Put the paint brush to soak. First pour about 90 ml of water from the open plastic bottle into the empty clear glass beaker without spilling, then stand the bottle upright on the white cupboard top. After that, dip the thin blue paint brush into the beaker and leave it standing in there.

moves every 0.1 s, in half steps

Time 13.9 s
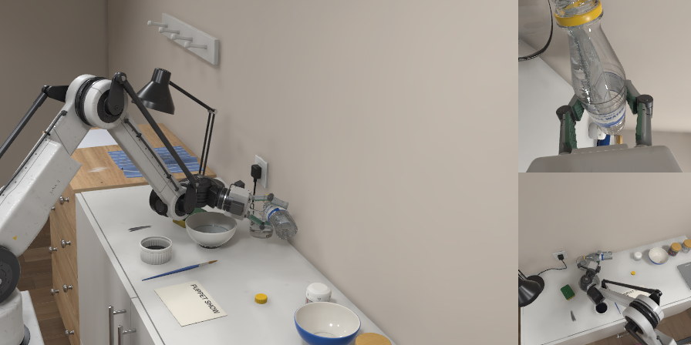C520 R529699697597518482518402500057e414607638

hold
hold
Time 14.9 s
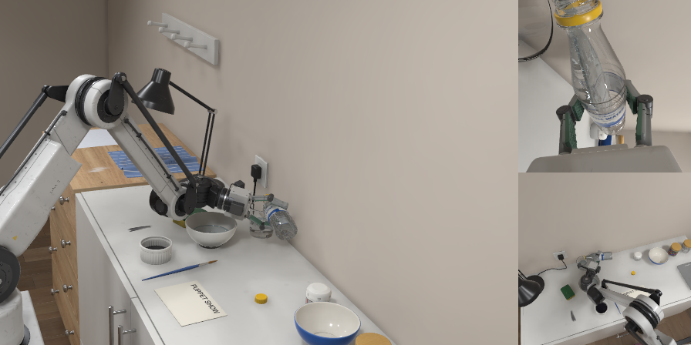C520 R529700697597518483518402498056e414607638

R500522502527500507500
R500524502539500511500
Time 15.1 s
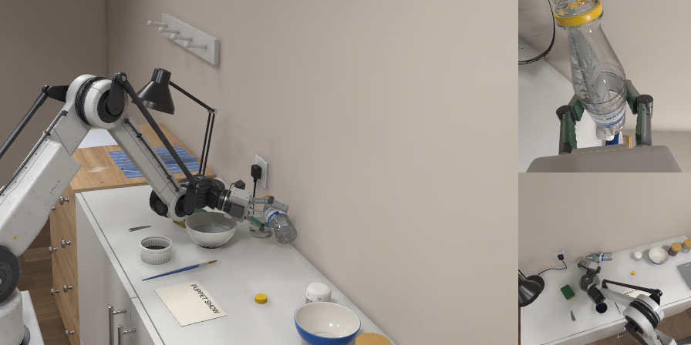C520 R529702697596522484520403490056e414607638

R499512504545500512500
R499498504549500513500
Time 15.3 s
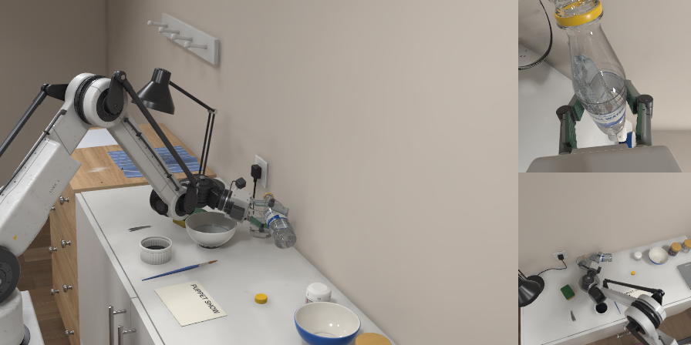C520 R529703697595527487524405478056e414606636

R498484502549500513500
R498476498549500513500
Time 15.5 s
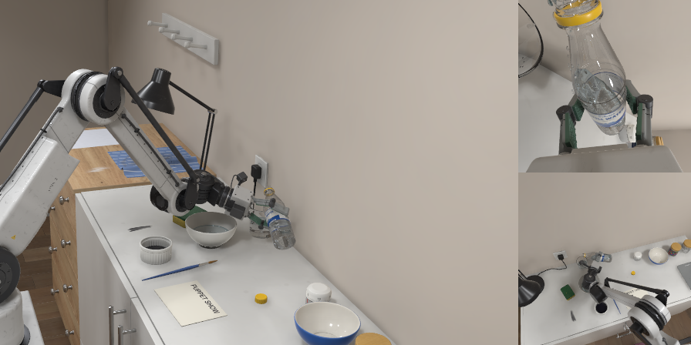C520 R529702698594532491527410465056e413603634

R499472496549500513500
R501472496549500513500
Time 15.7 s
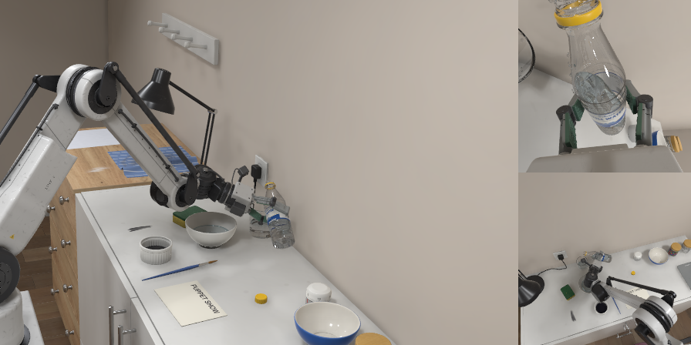C520 R529700697593536496530417452056e412600630

R500474500549500513500
R500478500549500513500
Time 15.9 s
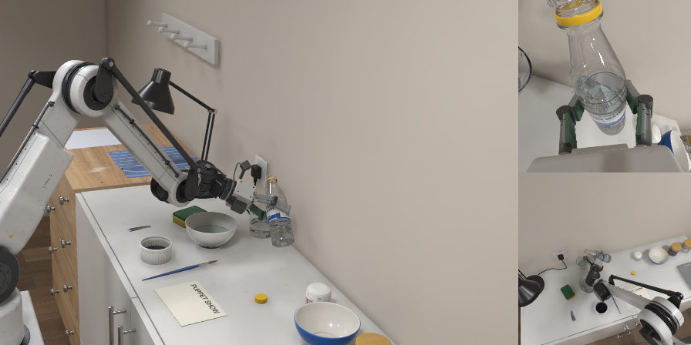C520 R529698697592540501533426442056e410597627

R498480502549500511500
R500482502547500510500
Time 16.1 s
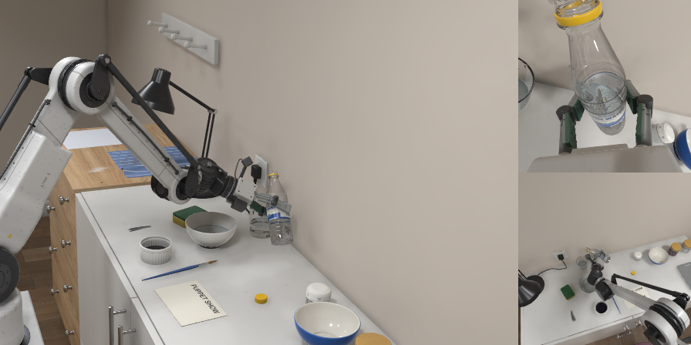C520 R529697697590542507535436432056e409595624

R498486502541500509500
R498490502531500508500
